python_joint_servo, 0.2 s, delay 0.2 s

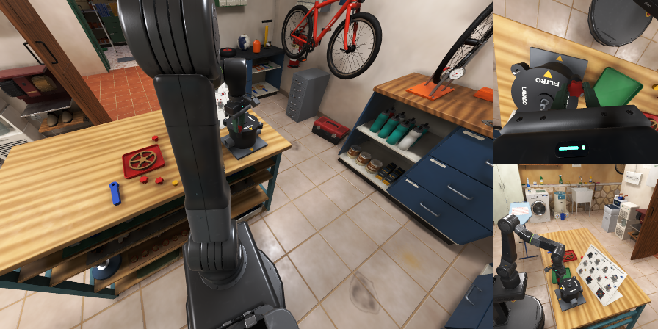R joints 19 24 83 0 73 -51, 476 -213 162, 0 0 -100, -53 85 0, 30. Torso joints 386. Base. Camera -96 -29 586, 63 -24 -74, -36 -93 0
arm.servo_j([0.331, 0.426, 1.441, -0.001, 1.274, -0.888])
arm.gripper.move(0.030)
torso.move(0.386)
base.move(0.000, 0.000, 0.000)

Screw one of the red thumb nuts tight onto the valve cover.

arm.servo_j([0.332, 0.428, 1.439, 0.000, 1.275, 0.063])
arm.gripper.move(0.020)
